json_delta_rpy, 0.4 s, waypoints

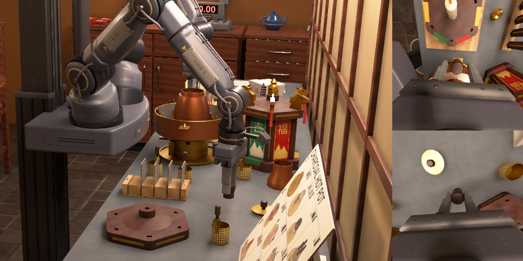R 482 -404 81, 0 0 -100, -29 -96 0, 30. L 329 187 172, 0 13 -99, 100 -3 0, 48. Base. Camera 560 -1842 651, -11 95 -28, 99 13 4

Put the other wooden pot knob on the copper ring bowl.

{"right": {"position": {"x": -31.9, "y": 61.8, "z": 27.4}, "rotation": {"roll": 0.0, "pitch": 0.0, "yaw": 36.5}, "grip": 0.22}, "left": {"position": {"x": 0.2, "y": 0.0, "z": -0.4}, "rotation": {"roll": -5.3, "pitch": -0.1, "yaw": 37.2}}, "base": {"forward": 0.0, "left": -0.1, "turn_left": 0.0}}
